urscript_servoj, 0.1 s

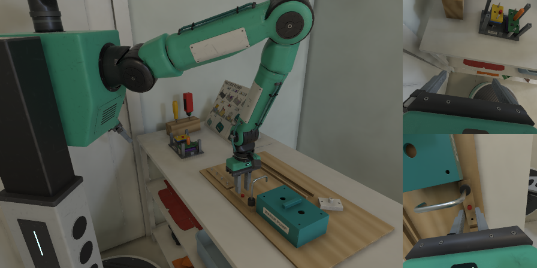R joints 17 111 -87 128 -129 26 5, 153 -541 59, -1 0 -100, -62 79 0, 26. L joints 14 23 -43 124 27 -84 3, 450 35 96, 33 -41 -85, -78 -62 0, 110. Torso joints 707. Base. Camera -644 -571 610, 90 19 -40, 20 -98 -3
servoj([0.2920, 1.9385, -1.5210, 2.2395, -2.2549, 0.4495, 0.0882]) # right
rq_move(194) # right
servoj([0.2444, 0.4013, -0.7439, 2.1657, 0.4785, -1.4679, 0.0519]) # left
rq_move(0) # left
set_torso([0.707])
set_base([0.000, 0.000, 0.0000])

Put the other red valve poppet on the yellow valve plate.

servoj([0.2997, 1.9114, -1.5364, 2.2205, -2.2798, 0.4516, 0.1073]) # right
set_base([0.000, 0.000, -0.0001])
